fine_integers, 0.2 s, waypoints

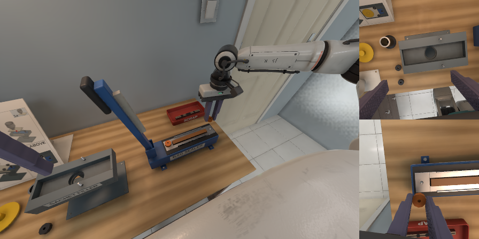R 434 -314 122, 0 0 -100, 21 98 0, 27. L 340 250 272, 0 0 -100, 0 -100 0, 128. Base. Head -24 47. Camera 143 -32 518, 62 -28 -73, -41 -91 0
43364,-31383,12205,3265,31205,-15,2672,34003,24993,27154,31410,15,-18,12800,0,0,0,-4176,8217

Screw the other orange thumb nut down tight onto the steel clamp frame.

40972,-30737,11474,-6796,30655,66,64,34019,24904,27144,31413,13,-10,12800,-3,7,3,-4203,8196
